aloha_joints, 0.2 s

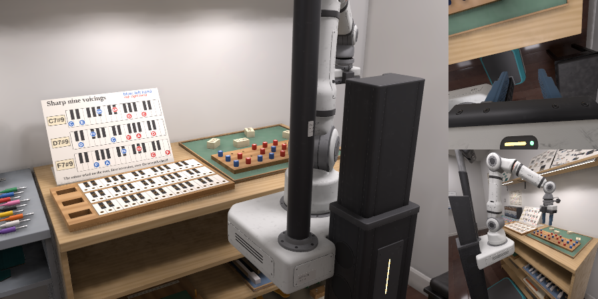R joints 52 2 119 0 60 -44, 300 -307 247, 1 0 -100, -15 -99 0, 50. Torso joints 495. Base. Camera -757 701 586, 83 -45 -33, -48 -88 -2
[0.911, 0.028, 2.069, 0.007, 1.039, -0.767, 0.45, 0.495, 0.000, 0.000, 0.000]

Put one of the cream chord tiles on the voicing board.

[0.786, 0.060, 2.063, 0.014, 0.994, -0.568, 0.45, 0.495, 0.000, 0.000, -0.001]
